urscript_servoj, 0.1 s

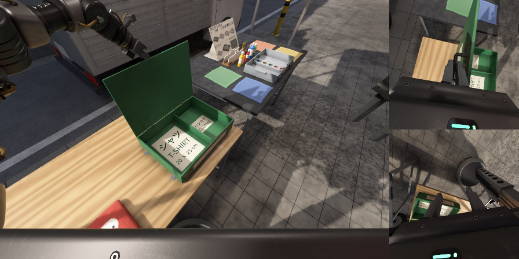R joints 163 61 -146 120 -84 40 -135, 359 -443 1255, -8 15 -99, -100 0 8, 56. L joints 108 23 -115 55 -43 26 -83, 788 208 1219, 46 -42 -78, -66 -75 1, 8. Torso joints 854. Base. Head 0 52. Camera 125 0 1543, 61 0 -79, 0 -100 0
servoj([2.8371, 1.0645, -2.5537, 2.0867, -1.4643, 0.6931, -2.3483]) # right
rq_move(125) # right
servoj([1.8898, 0.4002, -2.0111, 0.9598, -0.7459, 0.4589, -1.4454]) # left
rq_move(237) # left
set_torso([0.854])
set_base([0.000, 0.000, 0.0000])
set_head([-0.0003, 0.9084])

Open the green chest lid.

servoj([2.8361, 1.0640, -2.5534, 2.0868, -1.4635, 0.6929, -2.3475]) # right
servoj([1.8862, 0.3919, -2.0216, 0.9310, -0.7457, 0.4698, -1.4528]) # left
rq_move(254) # left
